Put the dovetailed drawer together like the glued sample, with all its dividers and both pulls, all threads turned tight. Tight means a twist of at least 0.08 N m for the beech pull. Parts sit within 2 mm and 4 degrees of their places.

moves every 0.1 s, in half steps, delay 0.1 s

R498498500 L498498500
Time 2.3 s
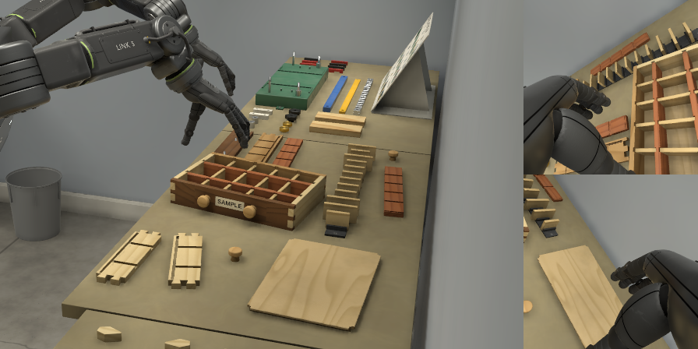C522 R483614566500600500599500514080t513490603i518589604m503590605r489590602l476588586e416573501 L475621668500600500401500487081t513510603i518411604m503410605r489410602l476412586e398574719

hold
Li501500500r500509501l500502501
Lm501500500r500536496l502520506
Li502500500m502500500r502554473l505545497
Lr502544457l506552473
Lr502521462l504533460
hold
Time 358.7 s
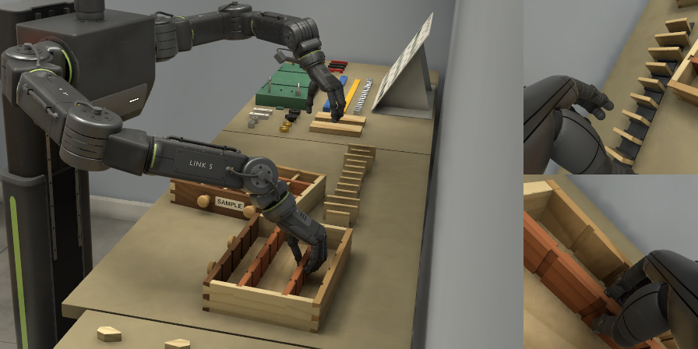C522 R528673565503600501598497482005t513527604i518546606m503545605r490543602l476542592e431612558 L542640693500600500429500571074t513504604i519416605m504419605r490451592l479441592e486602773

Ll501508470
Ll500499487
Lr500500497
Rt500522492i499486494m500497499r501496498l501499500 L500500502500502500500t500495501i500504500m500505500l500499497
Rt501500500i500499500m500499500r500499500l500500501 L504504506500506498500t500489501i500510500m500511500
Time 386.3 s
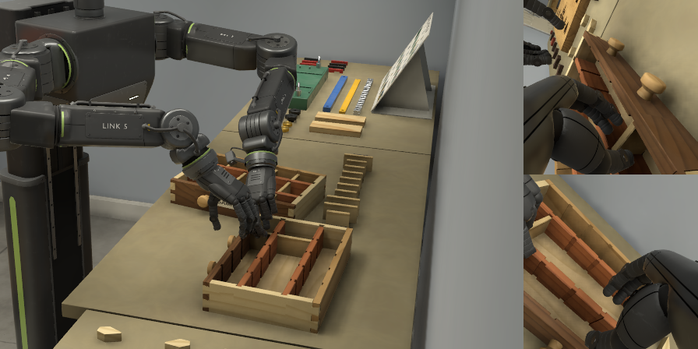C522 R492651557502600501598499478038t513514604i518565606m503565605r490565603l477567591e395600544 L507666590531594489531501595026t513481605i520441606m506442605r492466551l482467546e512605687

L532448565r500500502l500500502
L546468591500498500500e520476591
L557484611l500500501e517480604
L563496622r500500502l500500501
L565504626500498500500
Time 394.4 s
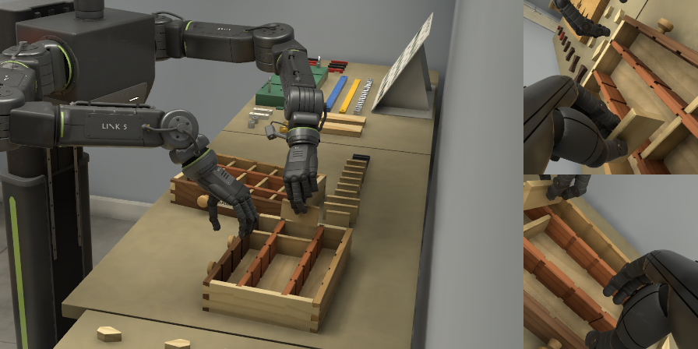C522 R492651557501600501598499478038t513514604i518565606m503565605r490565603l477567591e395600544 L523653582523597491532501595003t512470605i519455606m504454605r492464547l482465543e510598680

L479524449e462526437
L489522472e475522461
L496516490e486512482
Le494512488
hold
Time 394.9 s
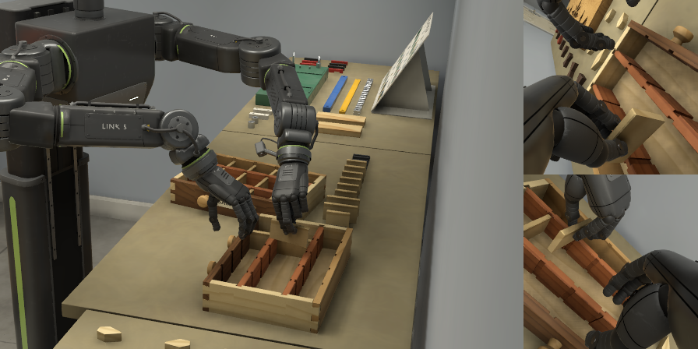C522 R492651557501600501598499478038t513514604i518565606m503565605r490565603l477567591e395600544 L519658571523597491532501595003t512470605i519455606m504454605r492464547l482465543e503603668

hold
hold
hold
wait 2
L500498508
hold
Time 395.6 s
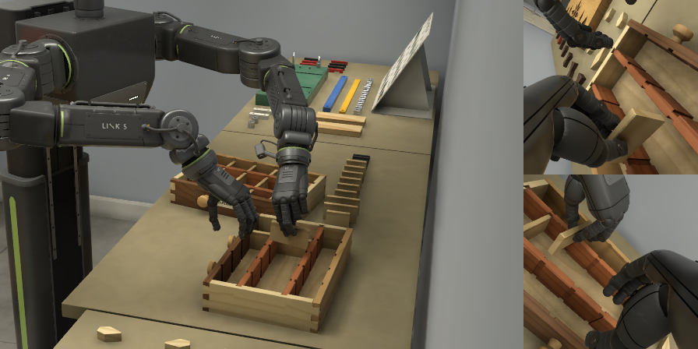C522 R492651557501600501598499478038t513514604i518565606m503565605r490565603l477567591e395600544 L519658570523597491532502595003t512470605i519455606m504454605r492464547l482465543e503603668

L500496508
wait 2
L498498504
hold
Lt502483494m500507496
L498500504500494502500
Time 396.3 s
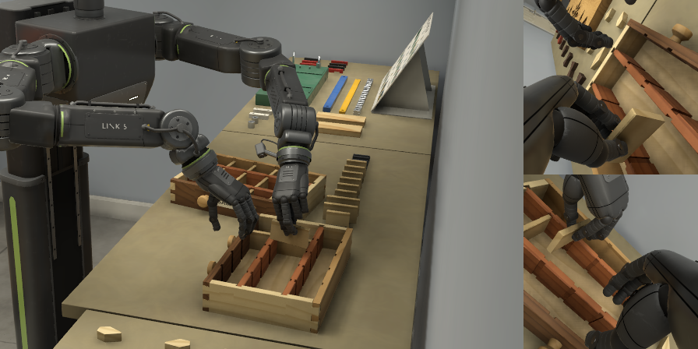C522 R492651557501600501598499478038t513514604i518565606m503565605r490565603l477567591e395600544 L519658571523597491532502595003t512470605i519455606m504454605r492464547l482465543e503603668

L496502502500490502500
L496502502500486504500
L496502502500488504500
L498506502
L498508502500496504500
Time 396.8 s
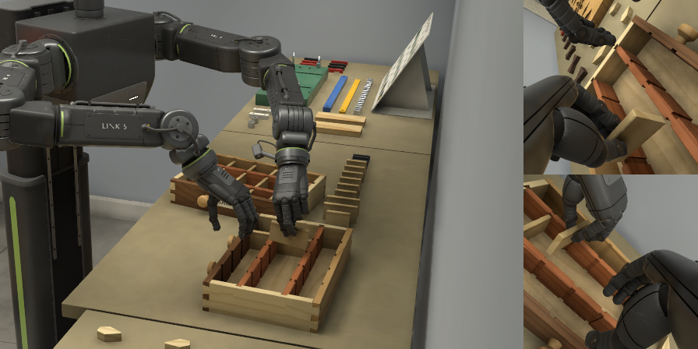C522 R492651557501600501598499478038t513514604i518565606m503565605r490565603l477567591e395600544 L519659571521597492525502597003t511470605i519455606m505453605r492464547l482465543e503603668

L500510504
L500508504
L500506502
L500504502500500498500
L500504502498500492500
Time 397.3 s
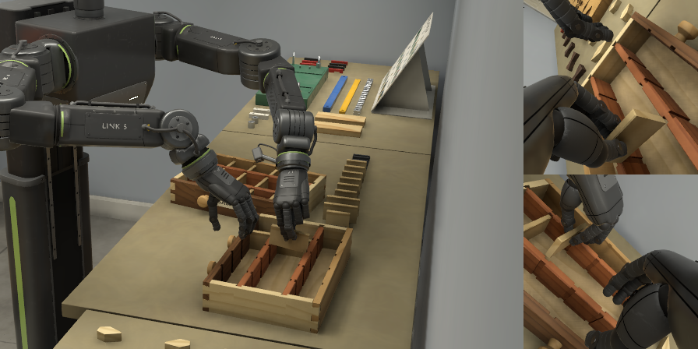C522 R492651557501600501598499478038t513514604i518565606m503565605r490565603l477567591e395600544 L519661571520598493524502597003t511470605i519455606m505453605r492464547l482465543e503604668

L498504504496500486500
L496504504496500482500
L494504506494500482500e504476504
L494504506
L494504506
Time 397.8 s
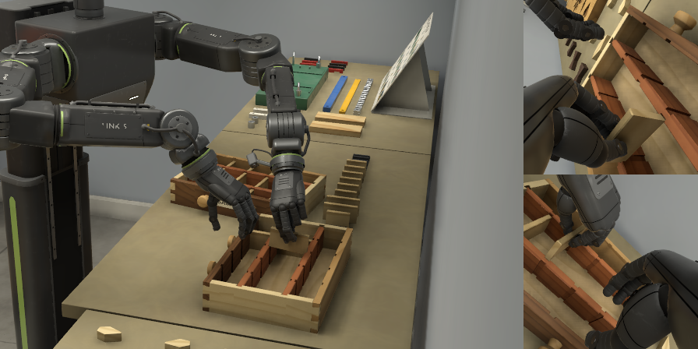C522 R492651557501600501598499478038t513514604i518565606m503565605r490565603l477567591e395599544 L519662571529595490524502597003t511470605i519455606m505453605r492464547l482465543e503602668

L496504504500500500500
hold
L498498504
L498498504
hold
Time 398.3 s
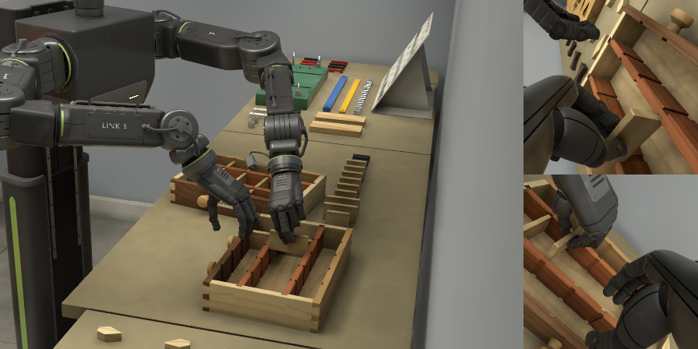C522 R492651557501600501598499478038t513514604i518565606m503565605r490565603l477567591e395599544 L519662571530595490524502597003t511470605i519455606m505453605r492464547l482465543e503600669

hold
L498504504
L498510504
L498522504498500498500
L496534504
L496540504498498496500
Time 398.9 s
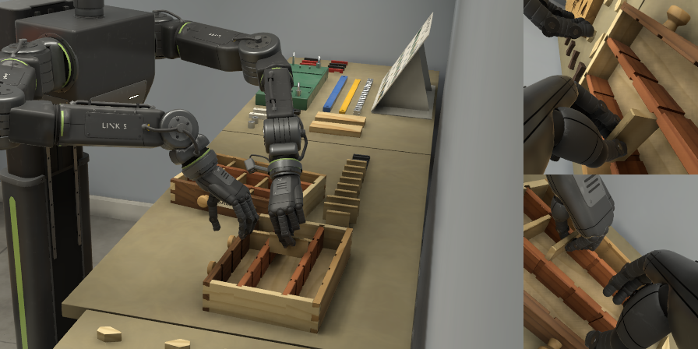C522 R492651557501600501598499478038t513514604i518565606m503565605r490565603l477567591e395599544 L519665571530595490524503597003t511470605i519455606m505454605r492464547l482465543e503601669

L496540504
L498532504
L498520504
L498510504
hold
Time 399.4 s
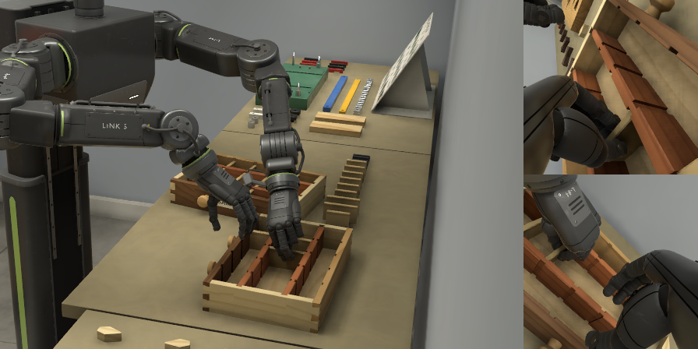C522 R492651557501600501598499478038t513514604i518565606m503565605r490565603l477567591e395599544 L519672571532594490523503597003t511470605i519455606m505454605r492464547l482465543e502605668

hold
L498502504t502489497i499507498m500505498
Lt501497499i500502499m500501499
Lt500501500i500499500m500499500
Lt500501500i500497500m500498500
L498500504t500501500i500497500m500498500
